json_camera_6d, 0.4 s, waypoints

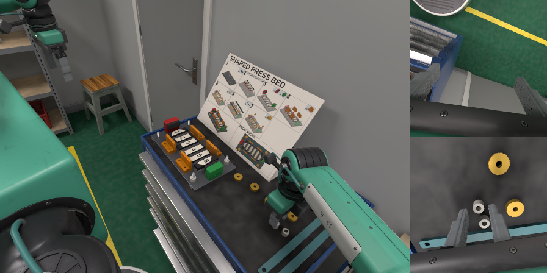R 196 218 616, -5 77 64, 81 -34 47, 30. L -442 -200 700, -5 77 64, -73 -47 50, 110. Base. Camera 593, 5 -76 -64
{"right": {"position": [0.196, 0.218, 0.616], "rotation": [-0.579, -0.543, 0.608, 0.814, -0.339, 0.473], "gripper": 0.030}, "left": {"position": [-0.442, -0.200, 0.700], "rotation": [-0.686, 0.442, -0.578, -0.726, -0.468, 0.503], "gripper": 0.110}, "base": [0.000, 0.000, 0.000]}

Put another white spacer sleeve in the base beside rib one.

{"right": {"position": [0.195, 0.238, 0.632], "rotation": [-0.578, -0.544, 0.608, 0.814, -0.337, 0.473], "gripper": 0.030}, "left": {"position": [-0.442, -0.201, 0.699], "rotation": [-0.686, 0.442, -0.578, -0.726, -0.469, 0.503], "gripper": 0.110}, "base": [0.000, 0.000, 0.000]}
